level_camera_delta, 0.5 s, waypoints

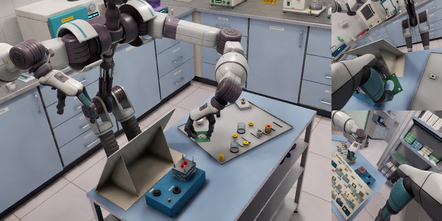R -362 611 1003, 0 100 1, 93 0 -37, 119, tips 21 -14 152, 30 130 154, 6 130 155. L 82 906 1240, 0 100 1, 100 0 -3, 46, tips 21 -24 154, 33 -88 155, 9 -92 154. Base. Camera 1075, -5 53 85, 100 8 0

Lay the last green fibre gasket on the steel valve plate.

R500500500500500500500t500500500i500500500m500500500 L412487368500569500485t502491499i500504499m500503499 B500500500
